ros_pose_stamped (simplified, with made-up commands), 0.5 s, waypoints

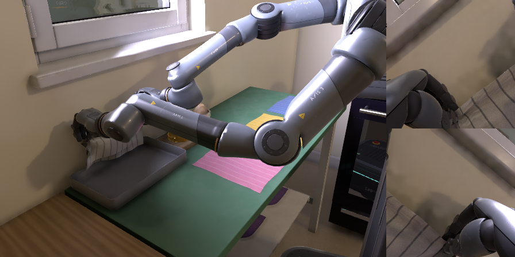R 717 114 936, 56 -13 -82, 80 -18 58, 0, tips 16 44 124, 24 55 125, 6 56 125, -13 47 121. L 771 296 936, 54 -19 -82, -77 26 -58, 0, tips 17 -45 122, 24 -58 124, 6 -54 125, -13 -50 121. Base. Camera 182 950 1344, 34 -84 -43, -93 -36 -3
right_pose: {position: {x: 0.7174, y: 0.1141, z: 0.9362}, orientation: {x: 0.744, y: 0.596, z: 0.187, w: 0.237}}
right_gripper: {position: 0.0000}
right_thumb: {thumb_x: 0.0156, thumb_y: 0.0440, thumb_z: 0.1239}
right_index: {index_x: 0.0242, index_y: 0.0551, index_z: 0.1252}
right_middle: {middle_x: 0.0056, middle_y: 0.0564, middle_z: 0.1255}
right_ring: {ring_x: -0.0126, ring_y: 0.0472, ring_z: 0.1205}
left_pose: {position: {x: 0.7708, y: 0.2965, z: 0.9365}, orientation: {x: -0.555, y: 0.775, z: -0.247, w: 0.174}}
left_gripper: {position: 0.0000}
left_thumb: {thumb_x: 0.0169, thumb_y: -0.0453, thumb_z: 0.1217}
left_index: {index_x: 0.0245, index_y: -0.0576, index_z: 0.1240}
left_middle: {middle_x: 0.0056, middle_y: -0.0539, middle_z: 0.1249}
left_ring: {ring_x: -0.0128, ring_y: -0.0499, ring_z: 0.1211}
base: {forward: 0.0000, left: 0.0000, turn_left: 0.000}

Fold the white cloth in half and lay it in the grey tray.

right_pose: {position: {x: 0.7168, y: 0.1144, z: 0.9316}, orientation: {x: 0.745, y: 0.597, z: 0.186, w: 0.234}}
right_thumb: {thumb_x: 0.0231, thumb_y: 0.0844, thumb_z: 0.0995}
right_index: {index_x: 0.0224, index_y: 0.0309, index_z: 0.1123}
right_middle: {middle_x: 0.0056, middle_y: 0.0404, middle_z: 0.1177}
right_ring: {ring_x: -0.0122, ring_y: 0.0472, ring_z: 0.1205}
left_pose: {position: {x: 0.7697, y: 0.2963, z: 0.9319}, orientation: {x: -0.557, y: 0.775, z: -0.244, w: 0.170}}
left_thumb: {thumb_x: 0.0224, thumb_y: -0.0777, thumb_z: 0.1015}
left_index: {index_x: 0.0227, index_y: -0.0377, index_z: 0.1148}
left_middle: {middle_x: 0.0056, middle_y: -0.0413, middle_z: 0.1185}
left_ring: {ring_x: -0.0130, ring_y: -0.0503, ring_z: 0.1211}
base: {forward: 0.0001, left: 0.0000, turn_left: -0.001}
